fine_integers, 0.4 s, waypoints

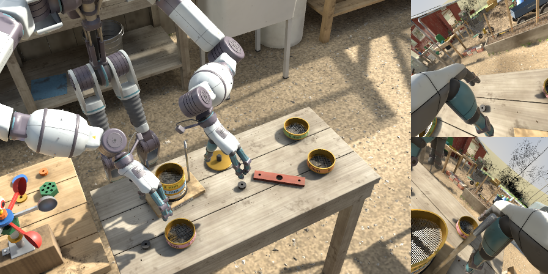R 709 -159 897, 20 0 -98, 96 19 19, 117, tips 22 -12 152, 33 122 156, 9 128 154. L 738 111 941, 1 0 -100, -90 -43 -1, 118, tips 22 12 152, 34 -126 155, 9 -128 154. Base. Camera 1568 -450 2088, -61 36 -71, 55 83 -5
70947,-15857,89657,18974,22969,1857,11685,2162,-1188,15241,3293,12231,15592,919,12844,15432,73767,11062,94059,-26505,16733,-90,11844,2180,1167,15237,3360,-12618,15488,943,-12816,15434,0,0,0

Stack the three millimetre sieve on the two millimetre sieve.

79678,-12308,86754,17702,25998,6,11721,2155,-1199,15275,3329,12765,15400,921,12856,15434,70549,25650,91703,-28626,12856,7,11845,2194,1194,15180,3376,-12777,15493,949,-12805,15435,-7,-15,-2
